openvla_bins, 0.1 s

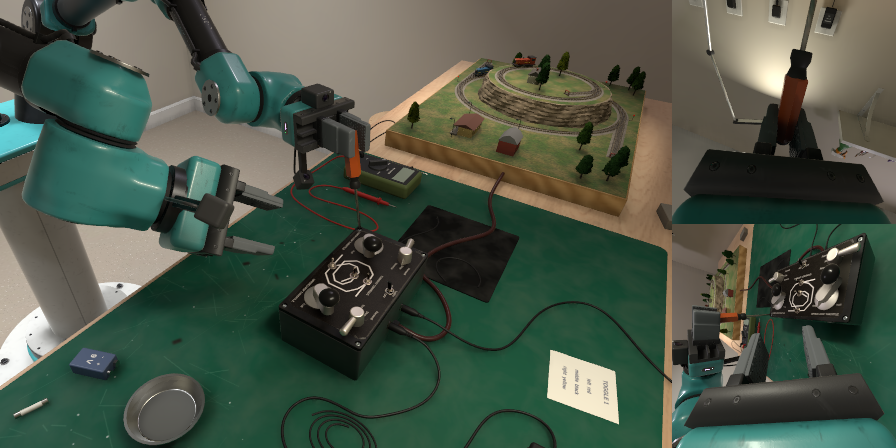R -86 2 523, 79 25 56, -16 97 -20, 44. L 24 -113 596, 65 44 -61, 76 -39 53, 17. Camera 465, 4 -80 -60

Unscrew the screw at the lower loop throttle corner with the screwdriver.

128 128 128 128 128 128 120 128 128 128 128 128 128 0
